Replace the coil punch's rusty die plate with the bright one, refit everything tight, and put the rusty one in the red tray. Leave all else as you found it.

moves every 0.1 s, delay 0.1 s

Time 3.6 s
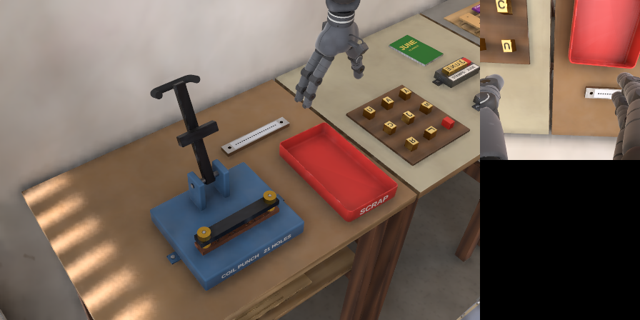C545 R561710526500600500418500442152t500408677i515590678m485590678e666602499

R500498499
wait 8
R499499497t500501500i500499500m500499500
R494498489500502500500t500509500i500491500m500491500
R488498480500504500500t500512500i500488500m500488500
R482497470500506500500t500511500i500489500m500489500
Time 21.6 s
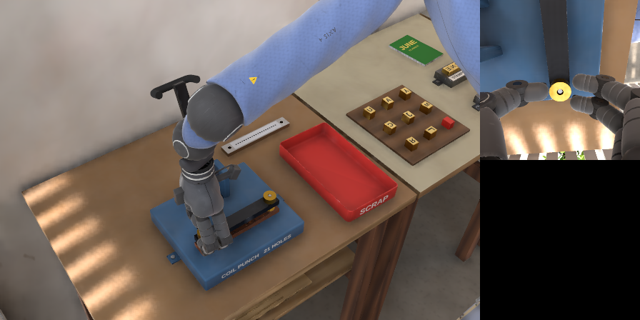C545 R486725421500600499532499405028t500474658i515525660m485525660e581606470

R501499499501550499500
R501500498500550499500e496519512
R500499499500550500500
R500499499501550500500e496517509
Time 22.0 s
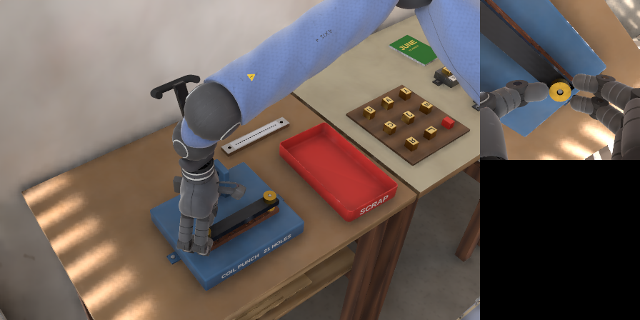C545 R486725421500600500460500409028t500474658i515525660m485525660e579614475

R500499499501550499500
R500500498500550499500e496516508
R500500498500550500500
R501500498500549500500t500506500i500495500m500495500
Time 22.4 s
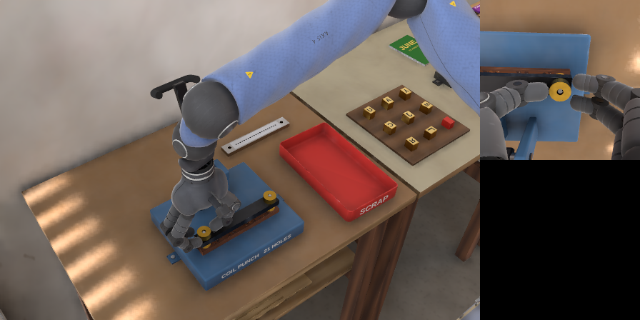C545 R486725422500600500408500461028t500474658i515525660m485525660e578620478

R501499498501549499500e496515506
R500499498500547499500i500495500
R499499498500532499500t500498500i500495500m500495500
R499500499500513500500t500501498i500497498m500498499
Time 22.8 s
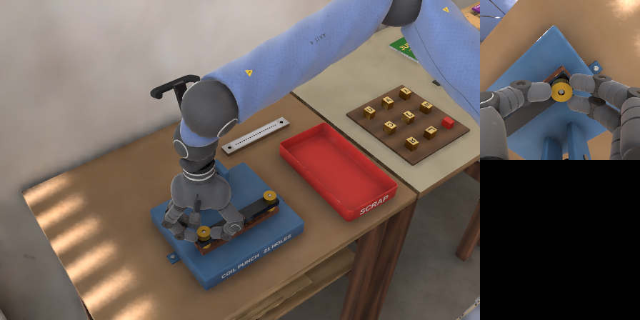C545 R487725421500600500403500522020t500478659i515520660m485521660e577625480

Rt500509494i500492495m500492496
Rt500518490i500488493m500488493
R500499498501498500500t500518489i500487493m500486492
R500498498500483500500t500519490i500485493m500484492e500493496
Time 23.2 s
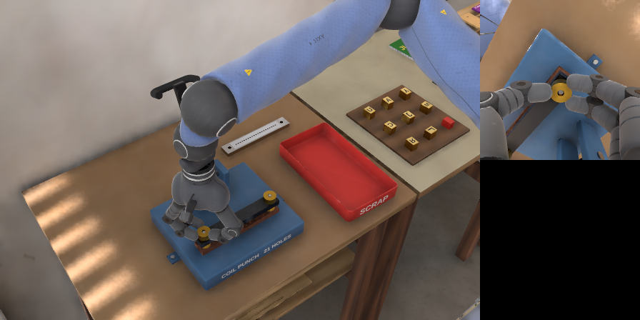C545 R486725421500600500406500533016t500479657i515517659m485518659e577626481

R500498499500464500500
R500498499500452500500
R500499499500450499500t500517490i500486493m500485492e501486492
R499499499500449499500t500515492i500487494m500486493
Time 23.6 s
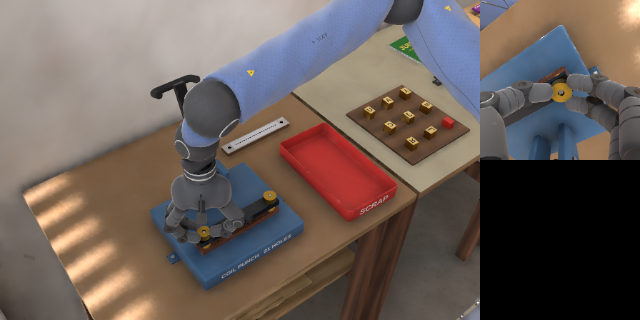C545 R487725421499600500402499480015t500480658i515518659m485518660e578620479

R499499499500450500500t500514492i500488494m500487493
R499498499500450500500t500513493i500489495m500488494e502485490
R499499498501450500500m500489494
R499498498501450500500t500512494i500490495
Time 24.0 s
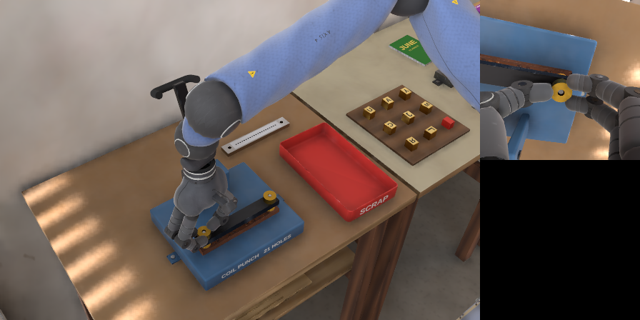C545 R486725422500600499441499419015t500480658i515517659m485518660e580614475

R499498498500449500500e501483488
R499498498500450500500i500491496m500490495
R499498498501450500500t500511495
R499498498501450501500e501483485
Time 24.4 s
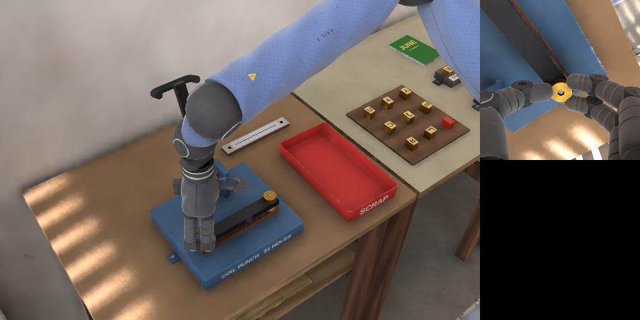C545 R486725422500600499512499401015t500480658i515517660m485518660e580607470

R499498498500450501500
R499498498500450501500i500492496m500491495
R499498497500450501500t500510495e501482483
R500498497501450501500
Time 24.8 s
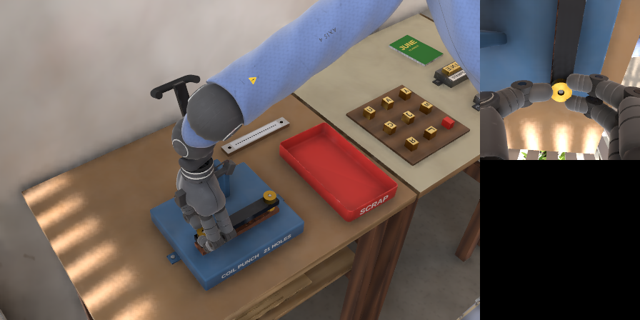C545 R486725422500600499576499435015t500480658i515517660m485518660e582599464

R500498497501449501500
R500498497500448501500
R500498497500447501500e502483481
R500498498500447501500
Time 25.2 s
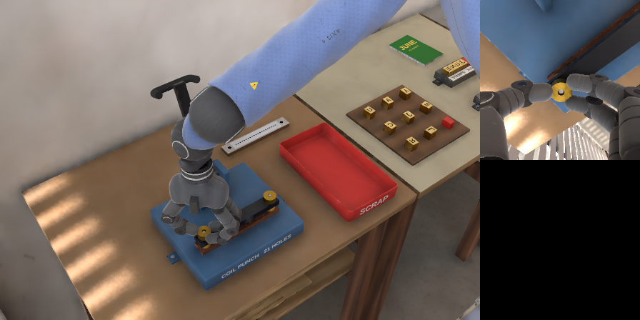C545 R486725421501600500600499506015t500480658i515517660m485518660e582592455

R500498498500448501500
R500498498500448501500e502484479
R500498498500448501500
R501498498499448501500
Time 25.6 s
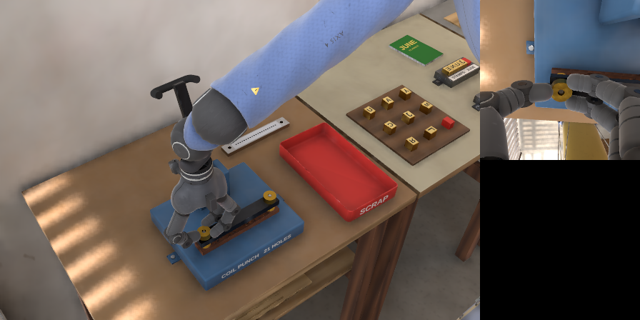C545 R486725421501600500566499575016t500480658i515518660m485518660e583584445

R501498498499447501500e501486478
R501498499499447501500
R500498499500446501500t500509496
R500498499500449501500t500504498i500496498m500495497
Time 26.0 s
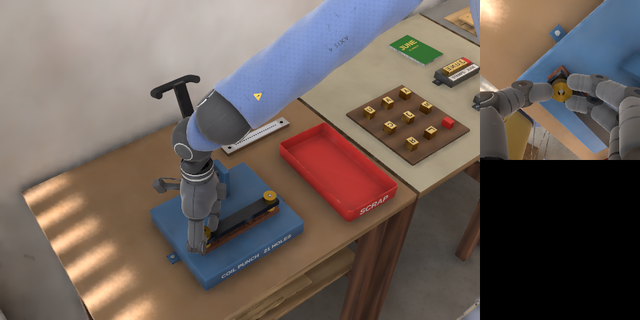C545 R486725421500600500494500600016t500480658i515518660m485518660e583578435

R500498499499454500500t500499500i500501500m500500501
R500498499499459500500t500498500i500502500m500502500e499496487
R500498499500485500500t500497500i500503500m500503500e500504508
R500499499500521500500t500496500i500504500m500504500
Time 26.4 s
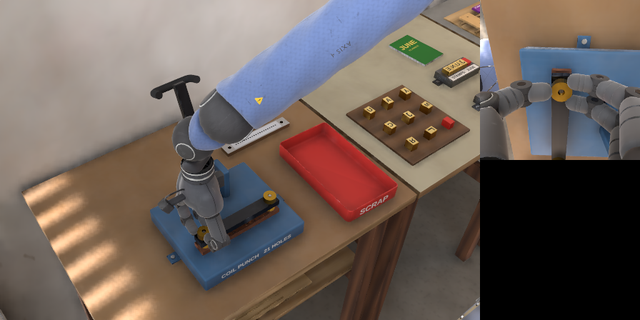C545 R486725421500600500436500577019t500478659i515519660m485519661e584576430

R499500500500543500500i500505500m500505499
R500499500500550500500
R500499498500552499500
R500499498500552499500m500501500
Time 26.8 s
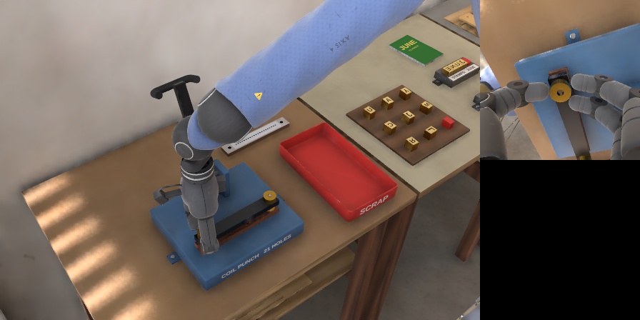C545 R486725421500600499492501600027t500474659i515524660m485524660e584582443

R500500499501552499500e497516521
R500500499501552499500
R500499499501552500500
R500499500501552500500e496517521
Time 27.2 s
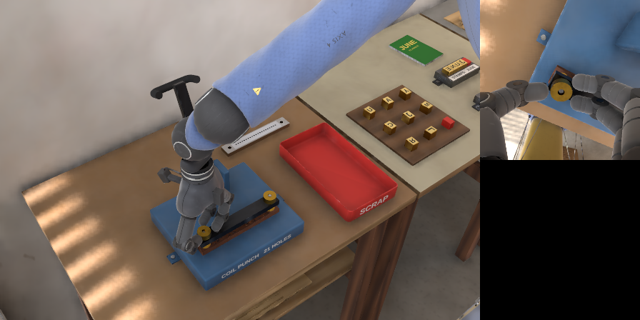C545 R486725421500600500565500576028t500474659i515524660m485525660e583589453

R500500499500553499500
R499500499500553499500
R500500499500552499500e496519517
R500499499501552499500
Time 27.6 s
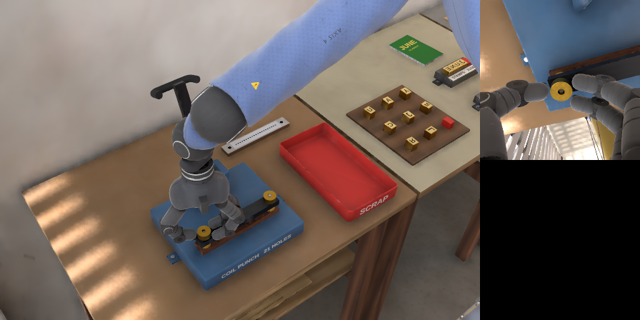C545 R486725421500600499600500508028t500474659i515524660m485525660e582597461

R501499499501549499500
R500500499500545500500
R500500499500544500500e498510509
R500499499501546499500
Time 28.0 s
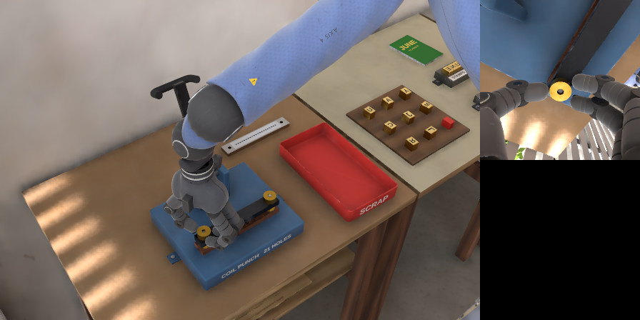C545 R486725421500600499581500441028t500474659i515524660m485525660e581603467

R501498498501548499500e496512507
R501500499500549499500
R500500500500550499500e496518512
R500499499500550500500
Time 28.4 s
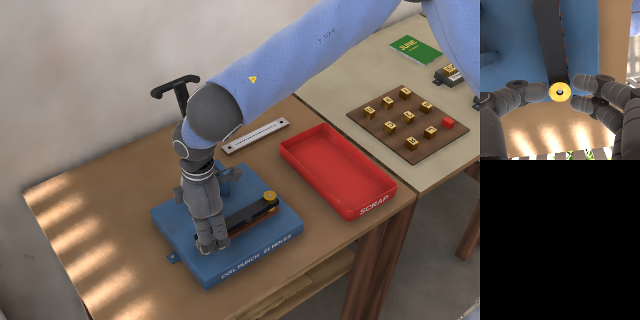C545 R486725421500600500522500402028t500474659i515524660m485525660e580609471

R500499498501550500500
R501500499501550499500e495517509
R500500499500550499500
R500500498500550499500e496516509
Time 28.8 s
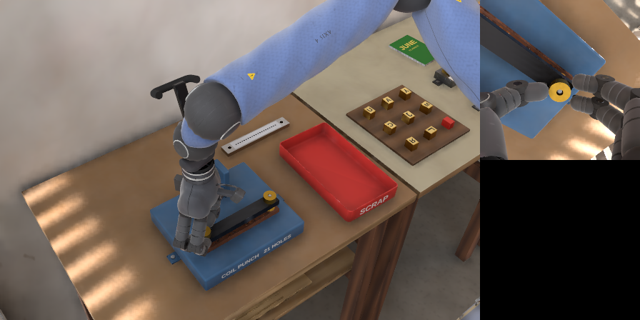C545 R486725422500600500458500409028t500474659i515524660m485525660e579614475

R500499498500550499500
R501499498501550499500
R501500498501549500500t500504500i500497500m500497500e497515507
R500500498501547500500t500506500i500495500m500495500
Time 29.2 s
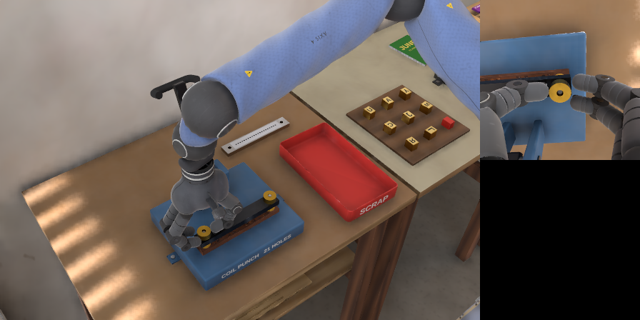C545 R486725421500600500404500471028t500474659i515524660m485525660e577622479

R500499498500544499500e499503501
R500499498500534499500t500500499i500495500m500495500e501492496
R500498499500501500500t500498500i500499500m500500501e503487494
R499499499500468501500t500504497i500496498m500497498e503486493
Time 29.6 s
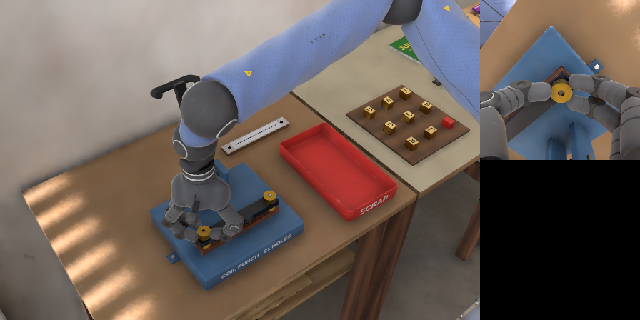C545 R487725421501600500403501524019t500478659i515519660m485520660e578620478

R499499499500452501500t500512494i500491495m500491495
R500498499500449501500t500520488i500484491m500484491
R500498500500449500500t500519489i500486493m500484492e503486492
R499498500500450500500t500519489m500483492
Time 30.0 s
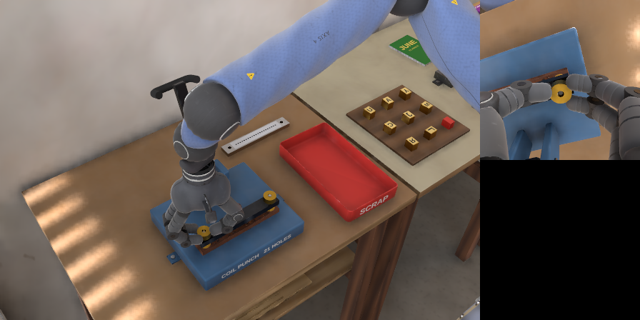C545 R487725421500600500410500457016t500479658i515517659m485519659e579614475

R499498499500450500500e502483488
R499498499500450500500t500518490m500484492
R499498499500450500500t500517490i500488493m500485492
R498498499500452500500t500515491i500489494m500486493e501485487
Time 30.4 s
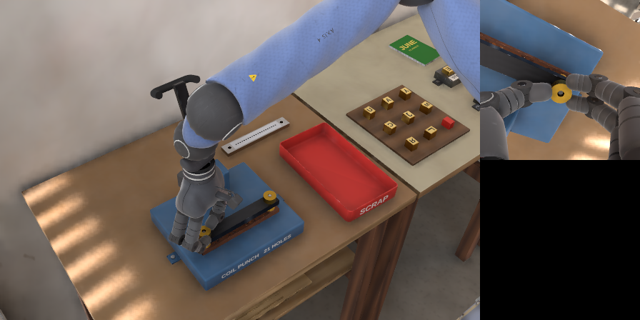C545 R487725422500600500463500407016t500479658i515516659m485519660e581607471

R498498499500454501500t500514492m500487493e500490491
R498498498501456501500t500513493i500490495m500488494
R498498498501455501500i500491495m500489494
R498498498501452500500t500512493
